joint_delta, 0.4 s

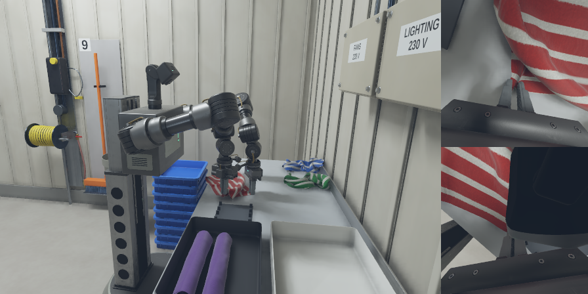R joints 112 10 -114 124 -61 7 135, 398 -85 47, 0 1 -100, 92 -39 0, 3. L joints 107 -3 -121 89 -58 17 25, 517 16 14, 0 0 -100, -39 92 0, 12. Torso joints 624. Base. Camera 580 -1249 558, -17 95 -25, 98 17 1

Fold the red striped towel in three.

R500500500499500501499502 L496500498496501502497495
